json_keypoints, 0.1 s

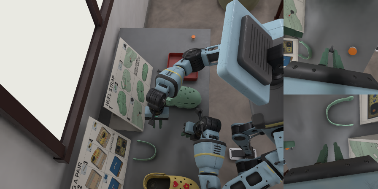R 578 14 88, 5 21 -98, 100 -3 5, 20. L 440 56 66, 48 -16 -86, -86 11 -50, 15. Base. Camera 475 583 1341, 13 -51 -85, -99 -3 -13
{"right": {"points": [571.6, -10.9, 205.1, 558.1, 14.8, 86.9, 597.9, 13.5, 88.8]}, "left": {"points": [382.9, 76.0, 169.9, 425.2, 58.3, 57.6, 455.7, 54.5, 75.3]}, "base": [0.0, 0.0, 0.000]}

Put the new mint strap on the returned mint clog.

{"right": {"points": [576.5, 36.0, 190.7, 563.9, 67.8, 74.0, 603.6, 63.7, 75.4]}, "left": {"points": [383.1, 76.2, 169.8, 432.0, 57.6, 61.3, 449.2, 55.4, 71.3]}, "base": [-0.1, 0.1, 0.000]}
